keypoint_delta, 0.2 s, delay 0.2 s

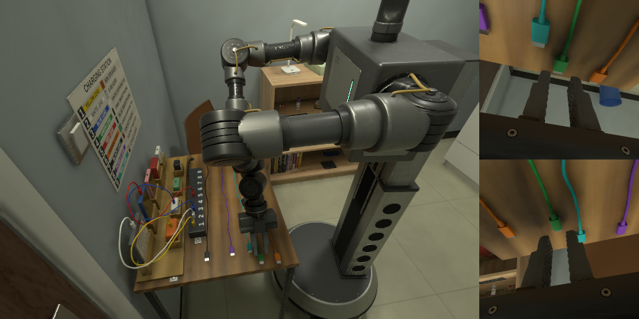R -41 688 887, -7 87 49, -99 0 -15, 18. L 36 688 397, 8 86 -50, 99 0 15, 22. Base. Camera 728, -3 63 77, 100 4 0

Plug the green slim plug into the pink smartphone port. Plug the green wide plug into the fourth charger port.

R501518499500500501500500500 L499519499 B500500500
